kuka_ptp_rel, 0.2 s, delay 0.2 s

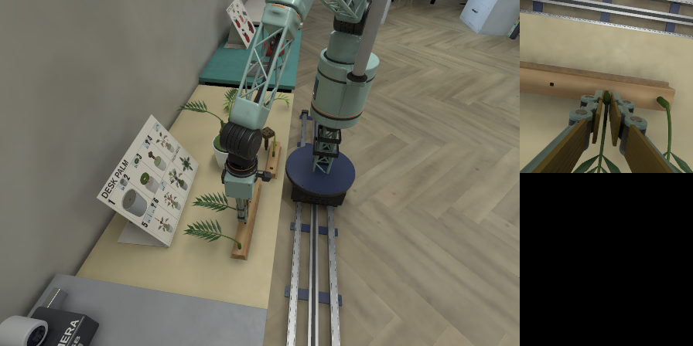R joints -69 62 79 -1 39 69, 362 867 809, 1 0 -100, -2 100 0, 11. Torso joints 193. Base. Camera 229 1385 1583, 10 -68 -72, -99 -17 2

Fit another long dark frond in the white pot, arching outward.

PTP_REL {A1 0.05, A2 -0.13, A3 0.08, A4 0.01, A5 0.02, A6 -0.06}
GRIP(0.2)
